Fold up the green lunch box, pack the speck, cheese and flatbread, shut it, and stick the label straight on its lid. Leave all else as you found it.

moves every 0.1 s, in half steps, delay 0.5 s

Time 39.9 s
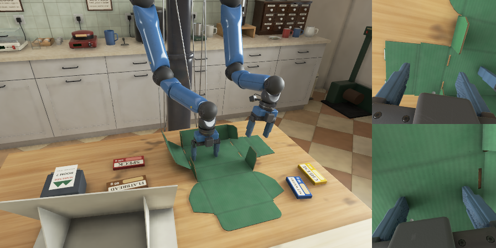C532 R524675453500600499404500472093e475604514 L584653467486599490405484473080e565608547

L501548498
L501530494
hold
L503506495
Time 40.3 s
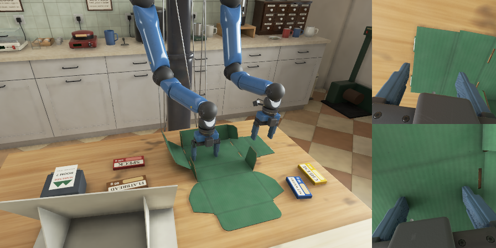C532 R524675453500600499404500472093e475604514 L592667478493600497404492472080e565610552

L503506495500502500500
hold
L501506494
L495506491
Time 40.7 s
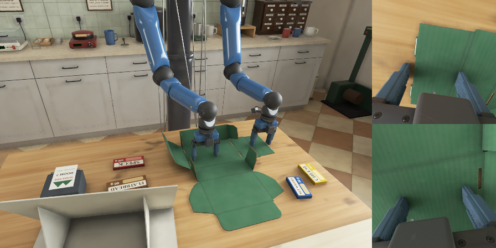C532 R524675453500600499404500472093e475604514 L592674479493600498405493471080e565610552

L487506490
L485504489
L487504490
hold
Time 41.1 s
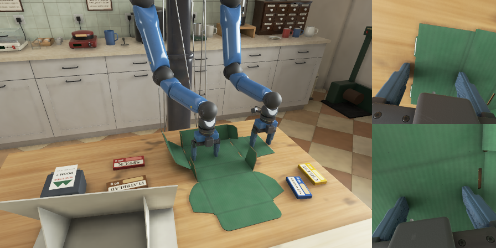C532 R524675453500600499404500472093e475604514 L592675479494600498404494471080e564610552

hold
L493498492
L493492492
L493488492
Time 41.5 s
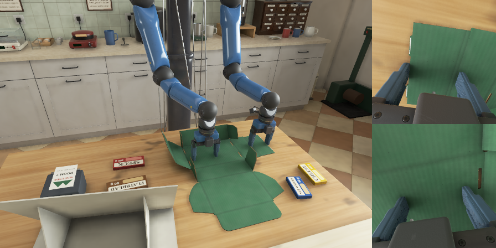C532 R524675453500600499404500472093e475604514 L590675478495600498404494471082e564610552

L491486491
L489482491
L487480490500500504500
L485480489
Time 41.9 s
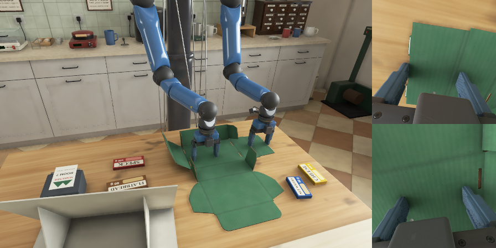C532 R524675453500600499404500472093e475604514 L590674478495600498404495471083e564610553

L482480487
L478480485
L475480486
L472482485
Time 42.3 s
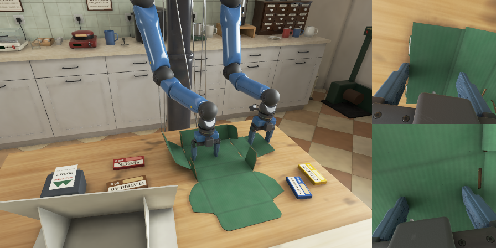C532 R524675453500600499404500472093e475604514 L590669478495600498404495471082e563610553

L477488487
L511500496
L545514508
L550532510
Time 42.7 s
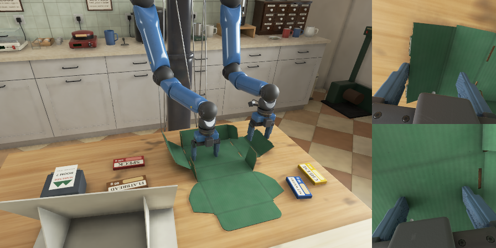C532 R524675453500600499404500472093e475604514 L587664477496600498404495471083e563610552

L537550506
L518560499
L501558494
L484536491
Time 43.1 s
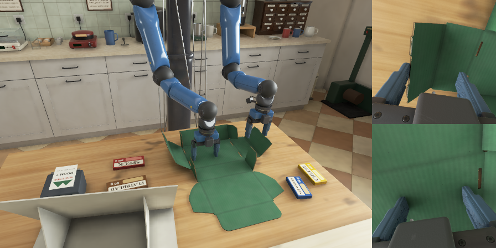C532 R524675453500600499404500472093e475604514 L587661477495600498404494471080e563610552

L479510488
L483490490
L487476490
L483470490
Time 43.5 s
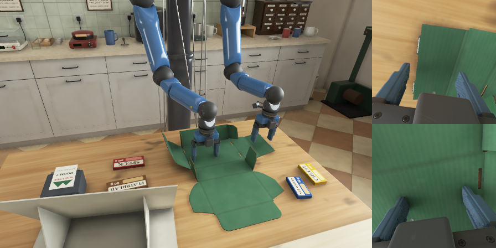C532 R524675453500600499404500472093e475604514 L593671479493600498404493471080e565610552

L479468488499500502460
L475470486501500498460
L475476486503500497460
L484488491503500499500
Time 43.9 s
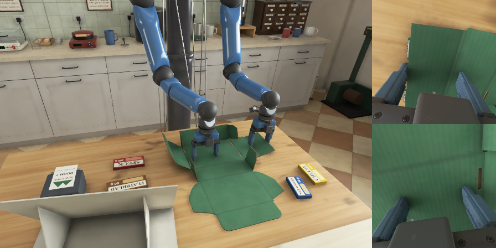C532 R524675453500600499404500472093e475604514 L590671478494600498404494471082e564610552

L494500493500502500460
L498504495499500502460
L501504494501500503460
L503506495502500501468
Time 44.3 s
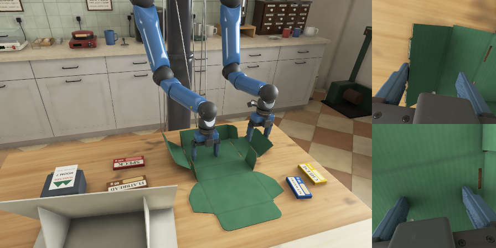C532 R524675453500600499404500472093e475604514 L585664477497600498404496471081e562610552

hold
hold
hold
L504504495
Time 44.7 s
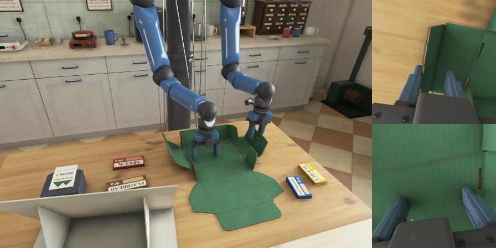C532 R524675453500600499404500472093e475604514 L583662476497600498404497471025e562610552

hold
L506506496
L506508496
hold
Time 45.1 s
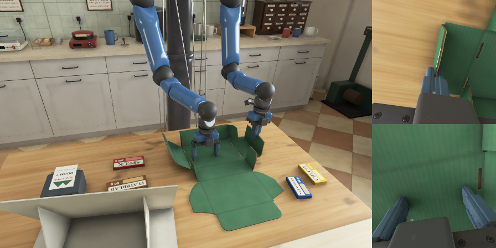C532 R524675453500600499404500472093e475604514 L583662476497600499404497471002e562610552

hold
L504492495499500497500
L503476495497500497500
L497464492495500497500
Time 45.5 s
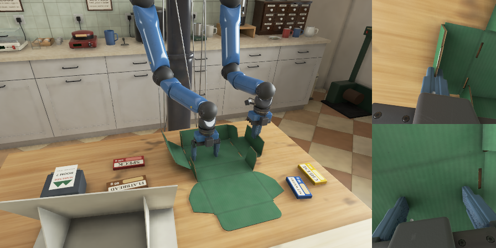C532 R524675453500600499404500472093e475604514 L583662476496600499404496471002e562610552

L489454491491500496500
L477450487489500495500
L468452483491500496500
L458460481491500496500
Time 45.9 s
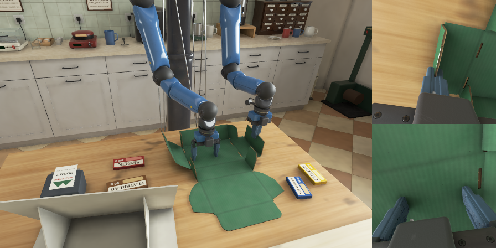C532 R524675453500600500404500471093e475604514 L583661476496600499404496471002e562610552

L450468479490500498500
L448480478489500499500
L452492480491500500500
L469500486493500501500
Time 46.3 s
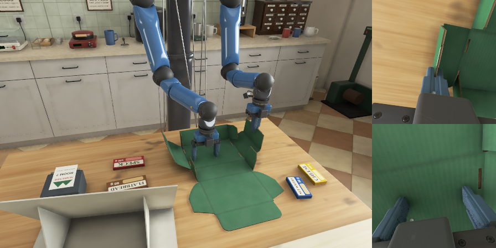C532 R524675453500600500404500471093e475604514 L579650475498600494404497472002e560610553

hold
L499508497
hold
L501510498499500502517
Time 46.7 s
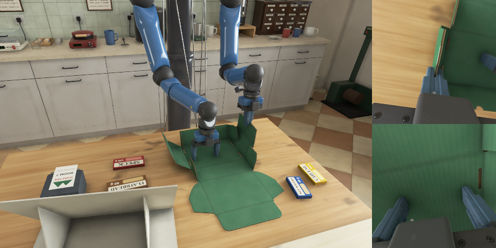C532 R524675453500600500404500471093e475604514 L568643471501599488404498472002e558610552

hold
hold
hold
hold
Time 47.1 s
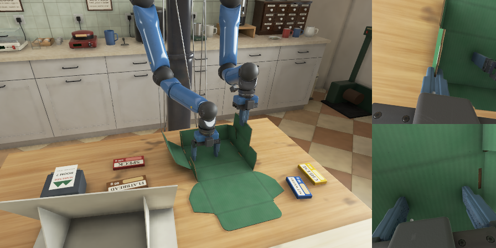C532 R524675453500600500404500471093e475604514 L566642471501599487404498472002e557610553

hold
L505498494497500501540
L511470496489500499540
L513448501484506497531
L491474514495538491500
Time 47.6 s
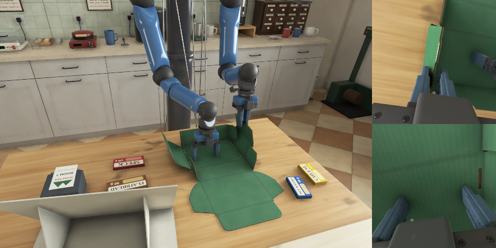C532 R524675453500600499404500471093e475604514 L565643471501599486404497472019e557611554

L467512524509574484500
L456530528515588483500
L453532531515590483500
L448532536513590486500
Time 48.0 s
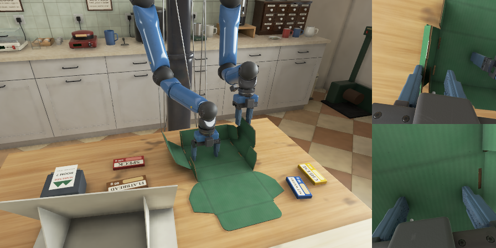C532 R524675453500600500404500471093e475604514 L566638471502598480404496473054e557611556

L443534538511590490500
L440536539509592491500
L442540539510588493500
L456566528511568496500
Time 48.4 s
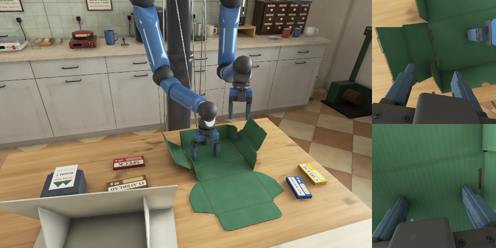C532 R524675453500600500404500471093e475604514 L559639478503599484404507527064e555612561

L475596511512544499500
L495606487512522503500
L510598465511506505500
L518570447511500505500
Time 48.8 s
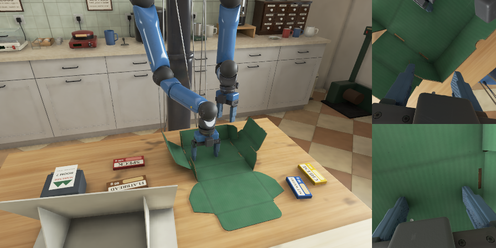C532 R524675453500600499404500471093e475604514 L545646488503599489445511583064e555613570

L521538441511500505500
L514526460
L507526485
L504516495
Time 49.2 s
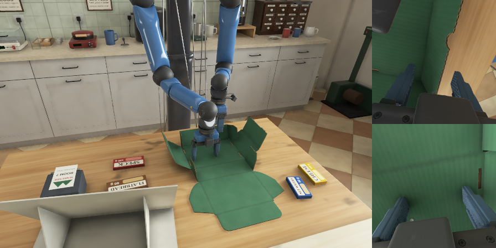C532 R524675453500600499404500471093e475604514 L541666490501600497472503596064e554613567

L503514497
hold
hold
R506506501 L503526499
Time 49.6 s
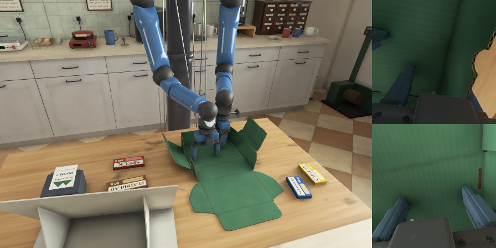C532 R524675453500600500404500471093e475604514 L543674481499600503472497596063e553611558

R507476494500494500500 L503536499504498500500
R497438479493464501500 L504538502506498501500
R479418468487430500500 L503538503
R471420462484416501500
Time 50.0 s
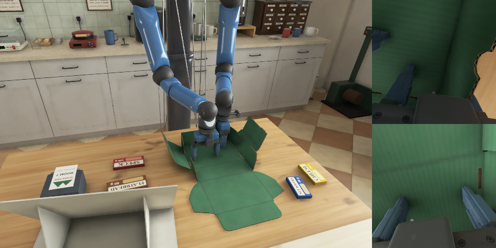C532 R524675453500600499404500471093e475604514 L543674481499600501472499596063e553611558

R470430455485414504500 L504538502
R474456442486414507500
R475482429489414510500
R478500419491414511500
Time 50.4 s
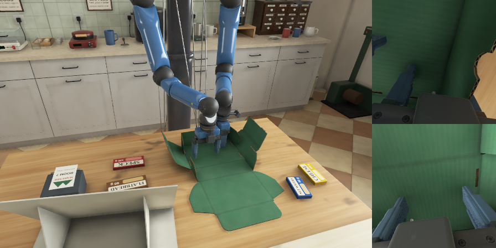C532 R524665452500600496412498453094e473606516 L543675481500600499471501596062e554612559

R480516414491416511500
R483536422491426511500
R486552439491440509500
R493568464495464506500
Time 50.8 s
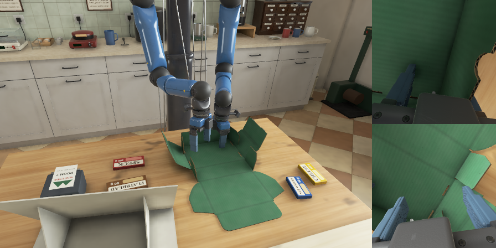C532 R517652442504599485459488410094e471606514 L543675481500600499471501596062e553612559

R497574488
R497546505
R496512514500500500500
R496494514502500501500
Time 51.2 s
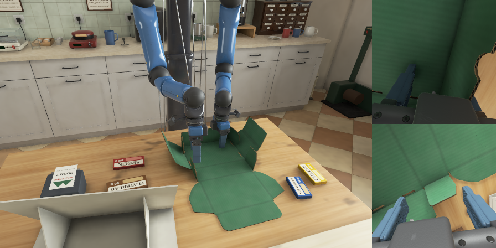C532 R512656426506598481518480404094e471602506 L543675481500600499471501596062e554612560

R497488512504500502500
R497484512505500503500
R495482515508500502500
R494480522512500503500
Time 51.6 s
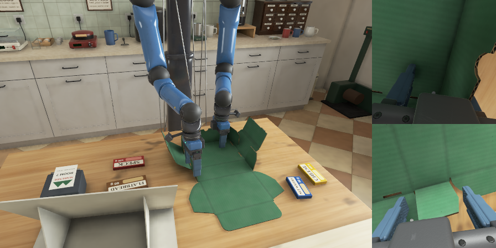C532 R510666426506598480528479406094e470603508 L543675481500600499471501596062e553612560

R492480527517500506500
R489486533519500507500
R489492534521500507500
R489498539521500507500
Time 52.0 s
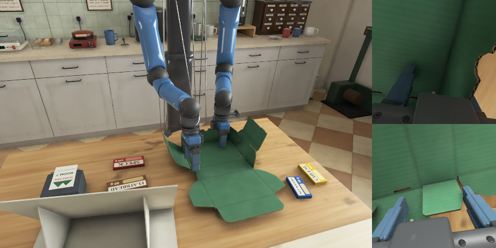C532 R509662429505598481529481406094e469604510 L543675481500600499471501596061e554612560

R489502539519500507500
R487508538519500507500
R488512536521500507500
R489518534517500506500
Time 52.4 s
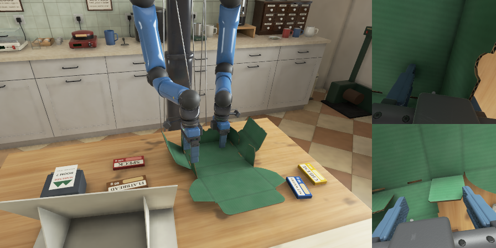C532 R507655435503599490529489405094e469605511 L543675481500600499471501596062e553612559

R490522531514500504500
R493526525512500503500
R495528520
R497532512503500499500
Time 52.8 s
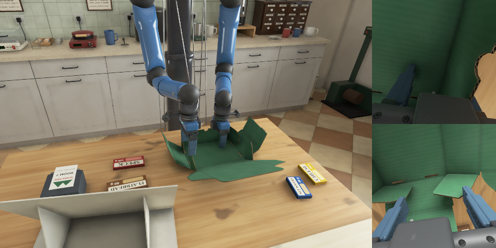C532 R504652444500600499529499404094e468606513 L543675481500600498471502596062e553612559

R498536504495500497500 L502536501
R500540500498500499500 L502530501
R503544499 L503522499
R509546500 L501518498
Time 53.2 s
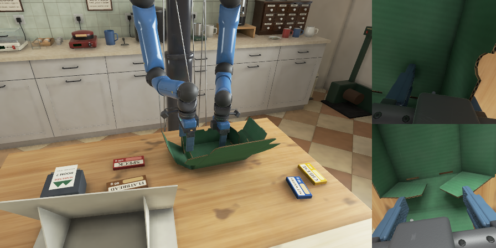C532 R503653450498600503529503404094e466607517 L543675481501600498471502596062e553612559

R516546503 L502514496
R522546504 L502512496
R524546505 L502510496
R515546500
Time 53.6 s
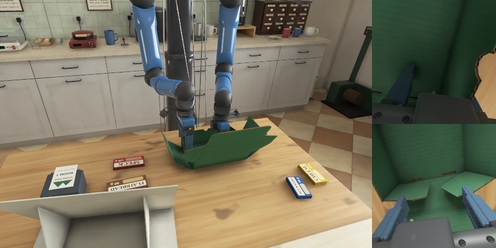C532 R502654452501600495528495404092e464609522 L543675481500600499471501596064e553612559

L503510495
R497544497515498505500
hold
hold
